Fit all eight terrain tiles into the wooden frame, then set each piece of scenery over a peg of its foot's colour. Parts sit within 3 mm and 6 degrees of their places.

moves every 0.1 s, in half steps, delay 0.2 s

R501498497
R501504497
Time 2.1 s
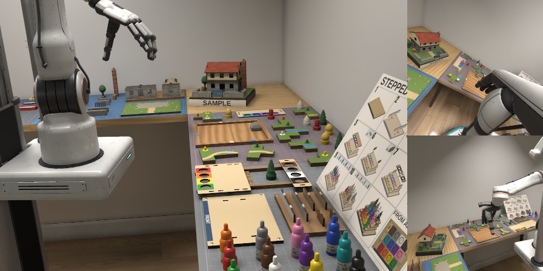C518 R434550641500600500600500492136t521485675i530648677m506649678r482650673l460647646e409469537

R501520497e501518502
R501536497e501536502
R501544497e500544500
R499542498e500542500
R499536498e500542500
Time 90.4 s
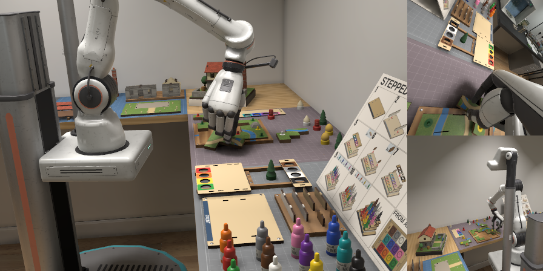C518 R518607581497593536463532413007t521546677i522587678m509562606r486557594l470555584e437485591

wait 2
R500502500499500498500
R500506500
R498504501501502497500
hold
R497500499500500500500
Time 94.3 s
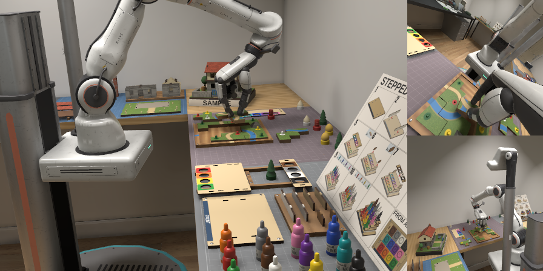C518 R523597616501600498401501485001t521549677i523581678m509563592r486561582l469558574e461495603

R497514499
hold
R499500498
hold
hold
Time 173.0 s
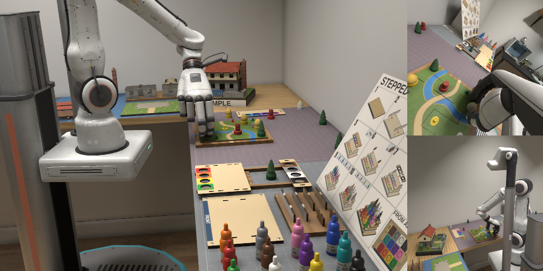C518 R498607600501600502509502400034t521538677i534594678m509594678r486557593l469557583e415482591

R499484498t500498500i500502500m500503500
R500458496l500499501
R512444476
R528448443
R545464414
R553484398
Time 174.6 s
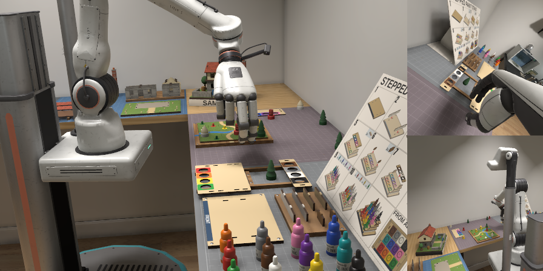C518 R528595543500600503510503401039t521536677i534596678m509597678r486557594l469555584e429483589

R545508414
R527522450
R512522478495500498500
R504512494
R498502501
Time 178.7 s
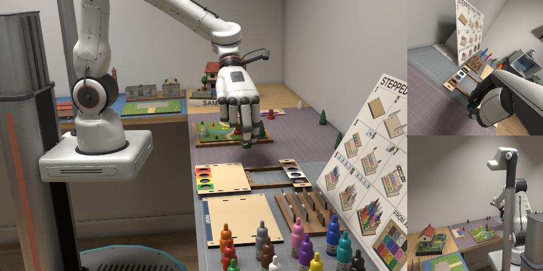C518 R527598549501600499516499401011t521550676i534580678m509586678r486560580l469559573e426483590

R451500602503492503500
R451502602503492503500
R452502600505492502500
R458504587505494502500
R466510570503496503500
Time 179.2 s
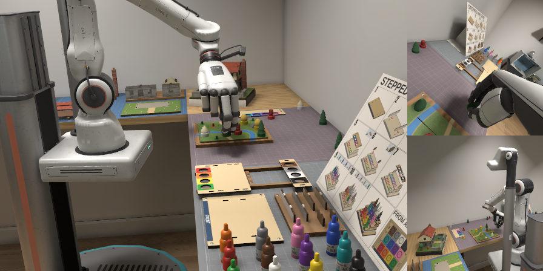C518 R514598577500600499523499403011t521550676i534580678m509586678r486561580l469559572e413482591

R480518541
R492522512
R499516498
hold
hold
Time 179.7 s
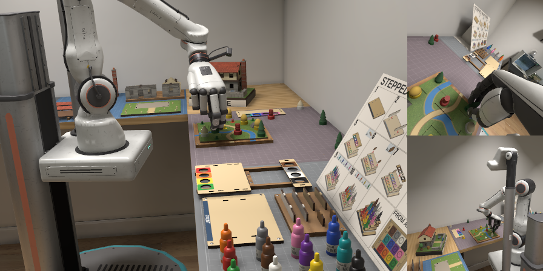C518 R506601592500600499526499403011t521550676i534580678m509586678r486561580l469559572e412482590

hold
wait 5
R501500497
hold
hold
hold
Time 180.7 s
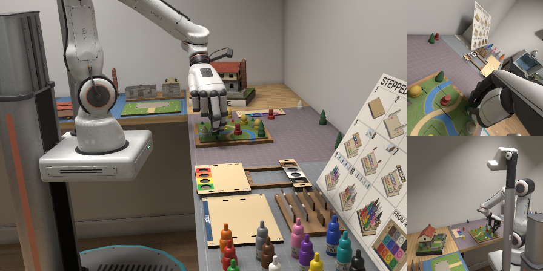C518 R507602592499600501526501403011t521550676i534580678m509586678r486561580l469559572e412482590

R500500500498500496500
R500502500499498492500
R500506500499500492500
R500508500
R500508500
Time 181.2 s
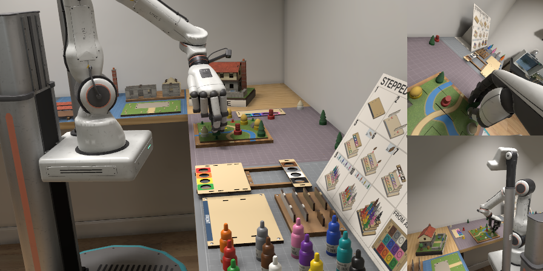C518 R507602592503600500527499404011t521550676i534580678m509586678r486561580l469559572e412482590

R499508498
R499510498t502509498
R499510498
R499506498
R499502498
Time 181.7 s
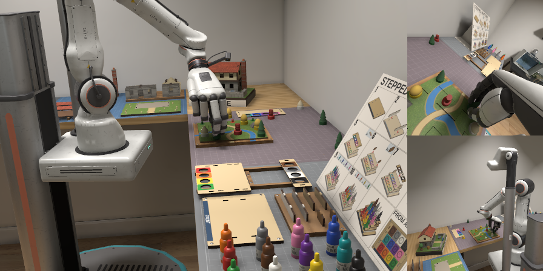C518 R507605592504600499526498403011t522550676i534580678m509586678r486561580l469559572e413482590

Rt501506499i499496499m500496499
hold
hold
Rt501507498l501500501
hold
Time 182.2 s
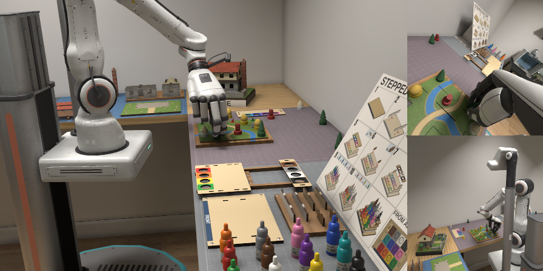C518 R507606592504600499526498403012t522549677i534580678m509585678r486561580l469559572e414482591

Rt500504499i500498499m500498499
Rt500499500i500499500m500499500l500500499
Ri500501500m500501500
Rt500498500i500502500m500502500
Rt500498500i500503500m500503500
Rt500497500i500503500m500503500
Rt500493500i500511500m500508500r500497504l501497503
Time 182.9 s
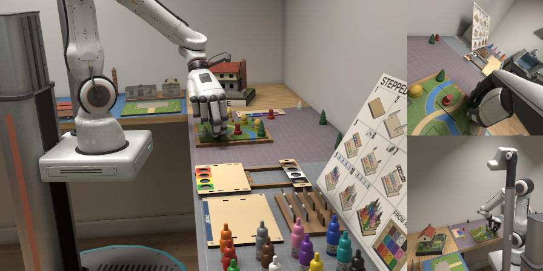C518 R507606592504600499526498403015t522548677i534581678m509586678r486561580l469559572e414482591

Rm500505500r500496505l501497508
Rt500496500m500502500r500498509l501498506
Rr500499506l501499504
Rl501500502
Ri499500500r500500503l501500502
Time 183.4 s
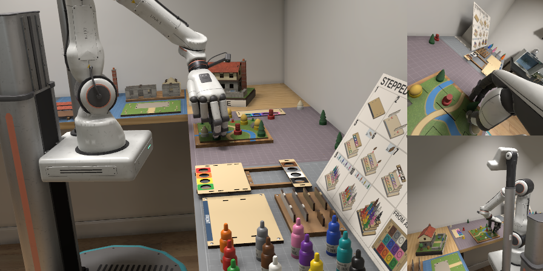C518 R507606592504600499526498403031t521541677i534592678m509593678r486557585l469556578e414482591

Rr500500503l500500502
Rr500500503l500500502
Ri500499500r500500503l500500502
Rl501500503
hold
R500484500t500504499i500498499m500499499
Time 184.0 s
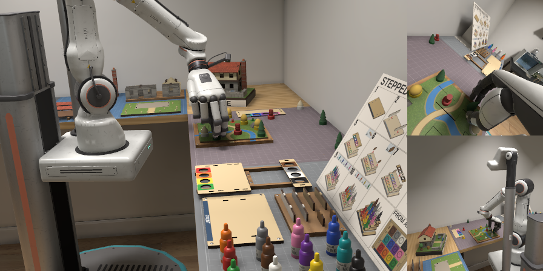C518 R507606592504600499526498403031t521540677i533592678m509592678r486557593l469556582e414482591

R502458499t500507498i500496499m500497499r500500498l500500499
R524446490500504496500t500503500i500499500m500499500r499500500l500500501
R559452476502512488500t500504499i500498500m500499500r500500499l500500499
R587472464505520485500t501506498i500497499m500498499r500500496l501501497
R602488460504522483500t500498500i501500500m500499500r500500501l501500501
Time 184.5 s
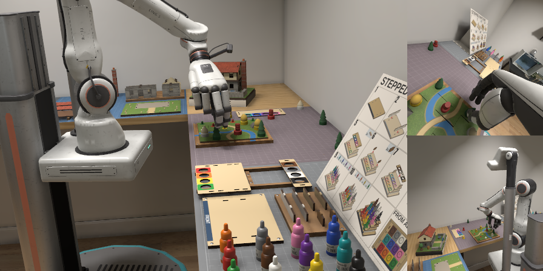C518 R511597591507600500524498403024t521545676i533589678m509590677r486557593l469556584e410482589

R608498458502522480500i500502500
R608502458502524478500m500501501l500500502
R607502460500524478500l500500501
R609500459499524477500
R609500459499524477500
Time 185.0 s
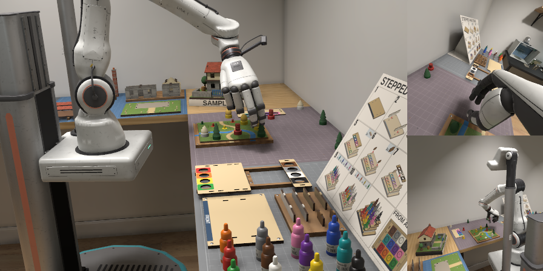C518 R541595580523597500502500400025t521544676i533590678m509590678r486557594l470556584e429483594

R609502459497522477500
R607502460495522478500
R608502462495524476500
R610502461495524476500
R610502461495522476500
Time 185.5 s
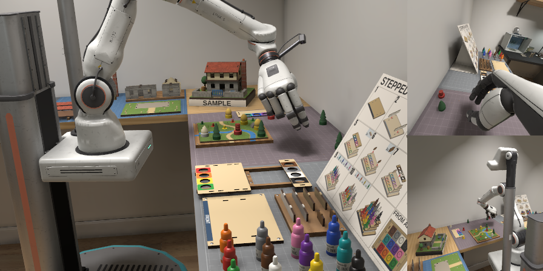C518 R572595569540591492480500402026t521543676i533590678m509590678r486557594l470556585e454491596

R604504464495522478500
R595506467494520481500
R572520475494514485500
R534536488496506491500
R507536497
